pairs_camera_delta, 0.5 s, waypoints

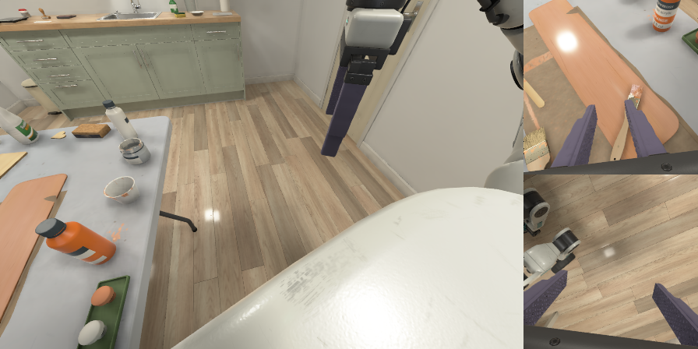R 134 -92 334, 0 66 75, 29 -72 63, 128. L -572 295 172, 6 7 100, 99 10 -7, 42. Base. Camera 437, 0 -66 -75

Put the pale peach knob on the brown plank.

R: position x=+0 y=+0 z=+0 | L: position x=+154 y=-11 z=+6 rotation rx=+1.7 ry=+40.3 rz=+42.4
